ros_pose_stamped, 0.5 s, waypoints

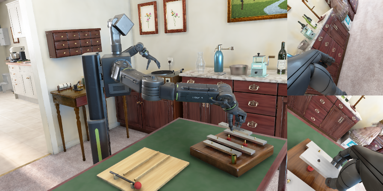R 557 -506 125, 0 1 -100, 86 51 1, 26, tips 13 20 104, 20 58 105, 5 59 105, -8 35 47, -18 35 43. L 321 453 282, 0 0 -100, -100 0 0, 81, tips 13 10 103, 18 -89 104, 3 -90 105, -11 -90 102, -24 -88 86. Base. Camera 87 -1487 568, 7 96 -25, 99 -9 -7
right_pose: {position: {x: 0.5566, y: -0.5061, z: 0.1246}, orientation: {x: -0.494, y: -0.869, z: -0.005, w: 0.001}}
right_gripper: {position: 0.0262}
right_thumb: {thumb_x: 0.0127, thumb_y: 0.0198, thumb_z: 0.1042}
right_index: {index_x: 0.0200, index_y: 0.0583, index_z: 0.1052}
right_middle: {middle_x: 0.0055, middle_y: 0.0589, middle_z: 0.1052}
right_ring: {ring_x: -0.0083, ring_y: 0.0354, ring_z: 0.0473}
right_little: {little_x: -0.0182, little_y: 0.0345, little_z: 0.0429}
left_pose: {position: {x: 0.3211, y: 0.4530, z: 0.2816}, orientation: {x: 0.707, y: -0.707, z: -0.001, w: 0.001}}
left_gripper: {position: 0.0806}
left_thumb: {thumb_x: 0.0126, thumb_y: 0.0104, thumb_z: 0.1033}
left_index: {index_x: 0.0177, index_y: -0.0891, index_z: 0.1042}
left_middle: {middle_x: 0.0034, middle_y: -0.0895, middle_z: 0.1052}
left_ring: {ring_x: -0.0105, ring_y: -0.0901, ring_z: 0.1021}
left_little: {little_x: -0.0236, little_y: -0.0879, little_z: 0.0857}
base: {forward: 0.0000, left: 0.0000, turn_left: 0.000}

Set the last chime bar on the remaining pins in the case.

right_pose: {position: {x: 0.5689, y: -0.5033, z: 0.1181}, orientation: {x: -0.497, y: -0.868, z: -0.002, w: -0.004}}
right_gripper: {position: 0.0111}
right_thumb: {thumb_x: 0.0146, thumb_y: 0.0385, thumb_z: 0.0987}
right_index: {index_x: 0.0187, index_y: 0.0479, index_z: 0.1024}
right_middle: {middle_x: 0.0051, middle_y: 0.0508, middle_z: 0.1027}
right_ring: {ring_x: -0.0084, ring_y: 0.0347, ring_z: 0.0478}
right_little: {little_x: -0.0178, little_y: 0.0341, little_z: 0.0432}
left_pose: {position: {x: 0.3203, y: 0.4531, z: 0.2818}, orientation: {x: 0.707, y: -0.707, z: 0.000, w: 0.001}}
